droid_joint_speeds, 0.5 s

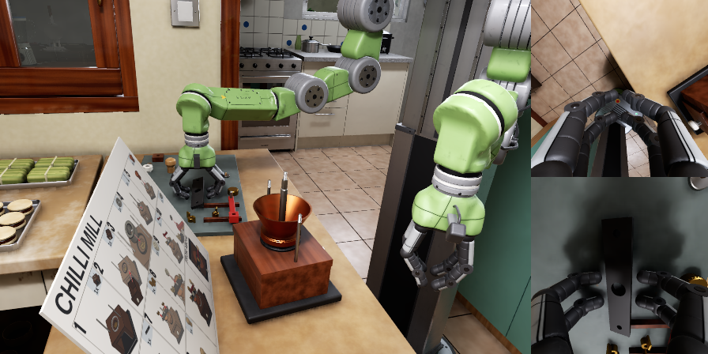R joints 9 0 62 33 141 117 -21, 549 -270 10, 0 0 -100, -90 44 0, 43, tips 18 -29 131, 18 30 131, -18 29 131, -18 -29 131. L joints 20 -26 81 60 114 155 -140, 435 328 116, 0 0 -100, 59 -81 0, 4, tips 18 10 147, 18 -10 147, -18 -10 147, -18 10 147. Torso joints 741. Base. Camera 935 569 490, -53 -74 -42, -82 57 5

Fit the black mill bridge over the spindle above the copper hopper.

[0.01, 0.01, -0.02, -0.01, 0.03, -0.01, -0.02, 0.75, 0.000, 0.010, 0.000, 0.000, -0.009, -0.001, 0.000, -0.011, -0.001, 0.000, 0.011, 0.000, 0.00, 0.01, 0.00, 0.00, 0.00, 0.00, 0.00, 0.97, 0.000, 0.000, 0.000, 0.000, 0.000, 0.000, 0.000, 0.000, 0.000, 0.000, 0.000, 0.000, 0.000, 0.000, 0.000, 0.000]
